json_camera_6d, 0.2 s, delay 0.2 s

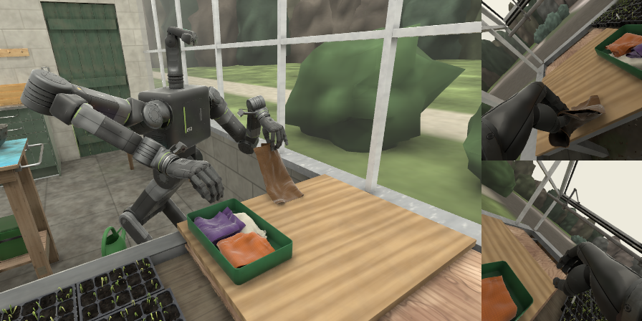R -70 94 759, 54 84 4, 70 -42 -58, 19, tips 15 30 124, 21 64 126, 4 63 125, -12 64 122, -28 66 110. L 142 -56 1256, 15 97 20, -54 -9 84, 0, tips 16 -34 125, 22 -47 125, 4 -46 125, -12 -47 122, -28 -91 109. Base. Camera 1379, -4 -93 -36
{"right": {"position": [-0.070, 0.094, 0.759], "rotation": [0.469, -0.339, 0.816, 0.703, -0.417, -0.577], "gripper": 0.019, "thumb": [0.015, 0.030, 0.124], "index": [0.021, 0.064, 0.126], "middle": [0.004, 0.063, 0.125], "ring": [-0.012, 0.064, 0.122], "little": [-0.028, 0.066, 0.110]}, "left": {"position": [0.142, -0.056, 1.256], "rotation": [-0.829, 0.230, -0.509, -0.539, -0.093, 0.837], "gripper": 0.000, "thumb": [0.016, -0.034, 0.125], "index": [0.022, -0.047, 0.125], "middle": [0.004, -0.046, 0.125], "ring": [-0.012, -0.047, 0.122], "little": [-0.028, -0.091, 0.109]}, "base": [0.000, 0.000, 0.000]}

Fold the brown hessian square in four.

{"right": {"position": [-0.070, 0.094, 0.759], "rotation": [0.468, -0.339, 0.816, 0.703, -0.417, -0.577], "gripper": 0.019, "thumb": [0.015, 0.030, 0.124], "index": [0.021, 0.064, 0.125], "middle": [0.004, 0.064, 0.125], "ring": [-0.013, 0.064, 0.122], "little": [-0.028, 0.066, 0.110]}, "left": {"position": [0.134, -0.099, 1.250], "rotation": [-0.829, 0.232, -0.508, -0.554, -0.227, 0.801], "gripper": 0.000, "thumb": [0.016, -0.048, 0.121], "index": [0.021, -0.041, 0.122], "middle": [0.004, -0.043, 0.123], "ring": [-0.012, -0.047, 0.122], "little": [-0.028, -0.091, 0.109]}, "base": [0.000, 0.000, 0.000]}
